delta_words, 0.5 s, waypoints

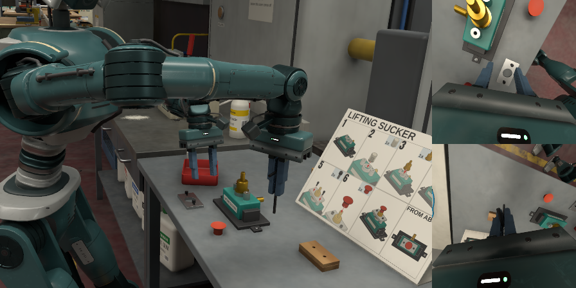R 136 354 826, 0 100 1, -81 0 59, 4. L -10 452 1135, 13 97 -19, -85 0 -53, 46. Base. Camera 547, 1 31 95, 100 -5 0

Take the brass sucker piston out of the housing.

R right 0 close 4 L right 95 up 63 near 37 tipnear 4 ccw 26 tipright 4
